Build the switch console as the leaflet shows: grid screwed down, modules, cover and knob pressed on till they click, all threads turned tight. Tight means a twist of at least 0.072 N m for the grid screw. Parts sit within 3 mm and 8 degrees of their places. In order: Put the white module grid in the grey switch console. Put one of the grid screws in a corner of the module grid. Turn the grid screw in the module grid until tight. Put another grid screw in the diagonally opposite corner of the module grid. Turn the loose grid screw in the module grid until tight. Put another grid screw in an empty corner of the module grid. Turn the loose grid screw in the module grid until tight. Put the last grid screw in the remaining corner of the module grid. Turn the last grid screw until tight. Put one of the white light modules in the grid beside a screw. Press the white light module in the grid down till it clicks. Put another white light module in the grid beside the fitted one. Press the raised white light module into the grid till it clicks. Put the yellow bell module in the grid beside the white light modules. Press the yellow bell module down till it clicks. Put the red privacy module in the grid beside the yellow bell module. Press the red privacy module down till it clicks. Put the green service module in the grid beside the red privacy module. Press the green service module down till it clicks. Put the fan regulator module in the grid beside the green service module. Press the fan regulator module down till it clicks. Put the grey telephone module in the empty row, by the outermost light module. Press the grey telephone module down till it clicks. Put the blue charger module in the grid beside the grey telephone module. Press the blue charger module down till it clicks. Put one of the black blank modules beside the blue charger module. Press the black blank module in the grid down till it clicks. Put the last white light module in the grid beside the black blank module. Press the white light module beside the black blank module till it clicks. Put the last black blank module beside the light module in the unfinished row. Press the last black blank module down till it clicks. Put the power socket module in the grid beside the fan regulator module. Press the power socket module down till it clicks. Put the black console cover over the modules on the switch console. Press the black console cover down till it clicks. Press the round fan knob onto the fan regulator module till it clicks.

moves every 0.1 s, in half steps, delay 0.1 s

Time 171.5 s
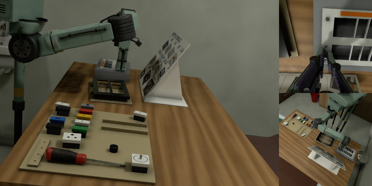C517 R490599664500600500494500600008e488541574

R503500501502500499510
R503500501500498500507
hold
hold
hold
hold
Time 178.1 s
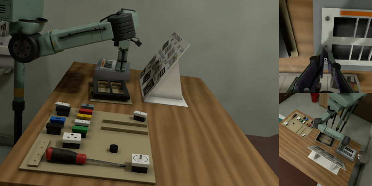C517 R490599664500600500494500600008e487541574

hold
R500500500
R500500500502492499500
R501498497500456500500
R502498495500416500500
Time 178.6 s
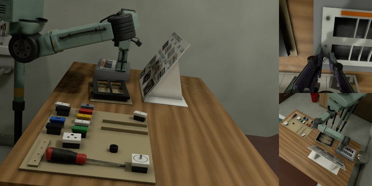C517 R490599664500600500480500598015e488542573

R502500495500396500500
R502500495500390500500
R504500494500392500500
R505500496498388501500
R506500498497390499500
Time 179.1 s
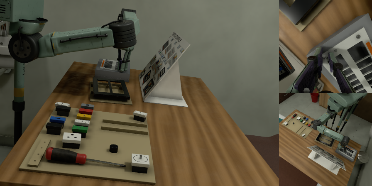C517 R491599662500600500408500538015e490548572

R504500501500392500500
R506500500500390500500
R507502502500392500500e506526504
R506500504500388500500
R504500505500390500500
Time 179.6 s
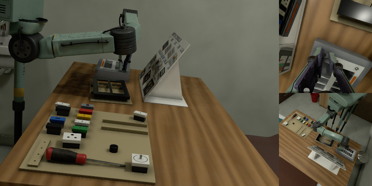C517 R493599663500600500417500444015e491554574

R503500503499390498500e498488505
R502500506500388500500
R502500506500392500500
R502502506500392500500
R499500504499390498500e499494509
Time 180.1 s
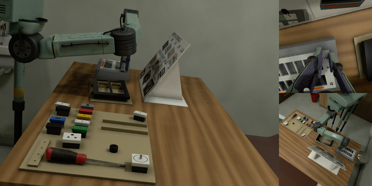C517 R494599664500600500502500400015e491555575

R498498505499390498500e497484503
R498500505500390500500
R498502505498390501500
R495502504500392500500
R493500504500396500485
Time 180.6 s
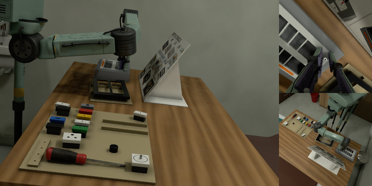C517 R493599665500600500585500448015e491555577

R496500501500434500500
R500500500500474500500
R500500500500496500500
hold
hold
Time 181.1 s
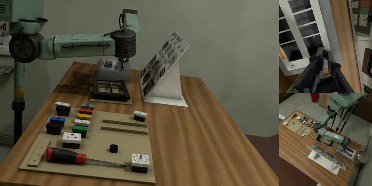C517 R492599666500600500597500475008e491556577

hold
hold
hold
hold
R502500499500544500500
R504500499500588500500
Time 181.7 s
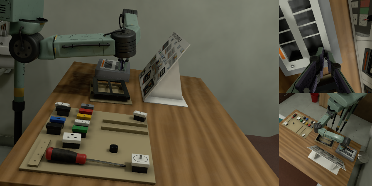C517 R492599666500600500596500472008e491556577

R505500496500608500500
R503500497500608500500
R502500495500610500500
R502500495500610500500
R500500494500610500500
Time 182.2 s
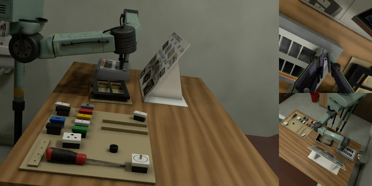C517 R494599664500600500531500405008e490551575

R498500494500612500500
R496500495500610500500
R497500497500608500500
R495500498500610500500
R495500498502612499500
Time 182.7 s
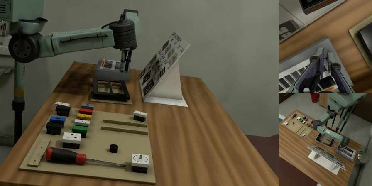C517 R493599663500600500437500422008e489545573

R494500500502610499500
R494500500500610500500
R494500502500612500500e496488499
R494500502502610499500e500502500
R495500504502608499500
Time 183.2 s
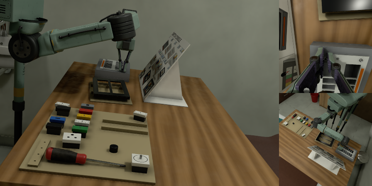C517 R492599662500600500401500512008e488541572

R496500506502608499500e502504506
R496500508502610499500e504508505
R496500508502610499500
R498500507502610499500e501504504
R500500506502604499500
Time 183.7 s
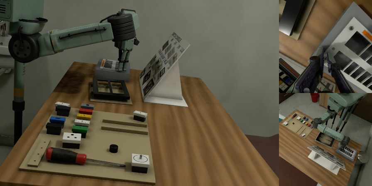C517 R490599663500600500455500590008e488541573

R502500506502566499500
R501500504500526500500
hold
hold
R503500501502498499510
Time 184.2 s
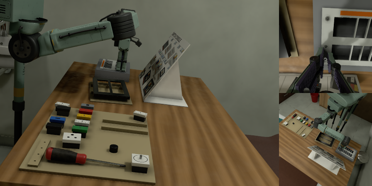C517 R490599664500600499494501600008e487540574

R503500501502498499507
hold
hold
R500500500500492500500
R499500498500456500500
